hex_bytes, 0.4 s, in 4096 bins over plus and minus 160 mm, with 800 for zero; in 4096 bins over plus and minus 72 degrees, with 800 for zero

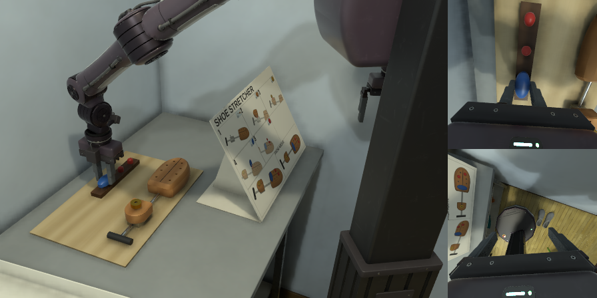R 441 515 1013, 1 100 0, 100 -1 -4, 110. L -320 694 967, 0 100 0, 93 0 -38, 31. Camera 734, 1 52 85, 100 -2 0

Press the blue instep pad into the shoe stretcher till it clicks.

7FC7FD7FE80080080000085190E5C57FE7FF6ABD89
